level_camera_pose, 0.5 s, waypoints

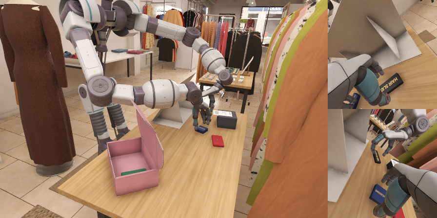R 238 534 1078, 10 99 -9, 66 0 75, 82, tips 21 7 153, 30 109 155, 6 109 155. L 300 532 1302, -2 98 -21, 100 1 -3, 66, tips 21 -15 154, 30 -101 155, 6 -101 154. Base. Camera 581, 1 38 92, 100 -4 0
R560634519510599491566500575082t500500500i500500500m500500500 L575633575498598479600501497066t500500500i500500500m500500500 B500500500

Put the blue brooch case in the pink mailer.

R560640520510599491566500575082 L575641575499598479600500497066
